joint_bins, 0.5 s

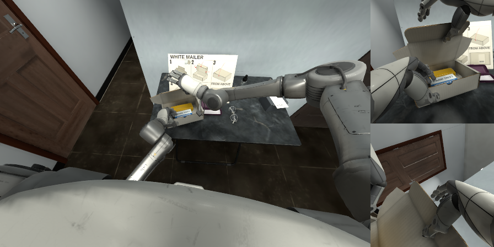R joints 77 35 -104 89 -75 -36 137, 629 134 244, 61 56 -56, 2 69 72, 86, tips 10 0 134, 25 102 135, 6 102 135, -11 103 131. L joints -7 13 -33 124 -20 -63 71, 514 128 103, 36 -43 -83, -89 -44 -16, 35, tips 15 -26 134, 24 -77 135, 6 -77 135, -11 -77 131. Torso joints 766. Base. Camera 123 11 700, 52 8 -85, 16 -99 0

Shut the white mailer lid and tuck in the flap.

128 128 128 128 128 128 128 211 128 128 128 128 128 128 128 128 128 128 128 128 133 129 123 113 127 134 138 55 128 124 128 128 133 128 128 135 128 128 136 128 128 128 128 128
